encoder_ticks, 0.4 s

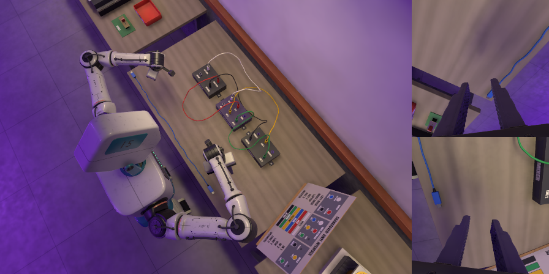R joints 119 36 -112 124 99 -86 8, 375 -179 173, 12 -21 -97, 96 -24 17, 36. L joints 116 80 -113 117 77 -108 -18, 354 488 172, -7 43 -90, -80 -57 -21, 36. Torso joints 403. Base. Camera 237 -371 1459, 11 29 -95, 84 -53 -6
3406,2456,775,3459,3180,1074,2134,36,3368,2953,762,3385,2923,816,1840,36,403,0,0,2048

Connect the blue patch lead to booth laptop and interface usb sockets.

3373,2312,741,3485,3203,1034,2202,36,3311,3036,695,3384,2733,774,1682,36,403,0,0,2048
